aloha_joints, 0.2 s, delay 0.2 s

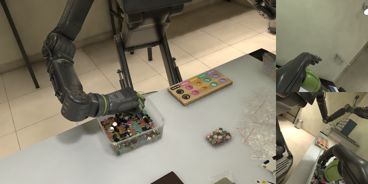R joints 42 37 -36 64 110 -99 -88, 444 -210 28, -21 36 -91, -20 89 41, 12, tips 14 33 124, 24 59 126, 6 61 125, -10 40 66, -21 39 59. L joints 38 39 -16 120 46 -44 89, 544 131 390, 38 -92 -12, -91 -35 -22, 96, tips 15 12 123, 21 -106 124, 4 -106 125, -13 -107 122, -28 -104 102. Torso joints 342. Camera 1066 -311 602, -77 15 -62, 26 96 -9
[0.670, 0.673, -0.274, 2.092, 0.808, -0.772, 1.548, 1.00, 0.015, 0.012, 0.123, 0.021, -0.106, 0.124, 0.004, -0.106, 0.125, -0.013, -0.107, 0.122, -0.028, -0.104, 0.102, 0.739, 0.646, -0.631, 1.112, 1.920, -1.725, -1.539, 0.12, 0.014, 0.033, 0.124, 0.024, 0.059, 0.126, 0.006, 0.061, 0.125, -0.010, 0.040, 0.066, -0.021, 0.039, 0.059, 0.342]

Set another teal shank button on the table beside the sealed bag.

[0.671, 0.673, -0.275, 2.089, 0.809, -0.771, 1.547, 1.00, 0.015, 0.012, 0.123, 0.021, -0.106, 0.124, 0.004, -0.106, 0.125, -0.013, -0.107, 0.122, -0.028, -0.104, 0.102, 0.733, 0.636, -0.635, 1.098, 1.911, -1.719, -1.554, 0.02, 0.015, 0.038, 0.124, 0.024, 0.056, 0.125, 0.006, 0.057, 0.126, -0.010, 0.040, 0.067, -0.021, 0.039, 0.059, 0.341]
